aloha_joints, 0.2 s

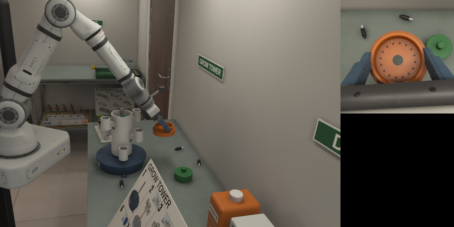R joints -32 23 119 -70 -3 -115, 548 325 1003, 49 38 -78, 62 -79 1, 78. Torso joints 527. Base. Camera 899 -809 1509, -26 90 -36, 95 30 6
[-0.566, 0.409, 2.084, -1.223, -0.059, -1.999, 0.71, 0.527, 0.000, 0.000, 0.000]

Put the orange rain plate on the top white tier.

[-0.638, 0.287, 2.137, -1.185, 0.119, -1.846, 0.62, 0.527, 0.000, 0.000, 0.000]
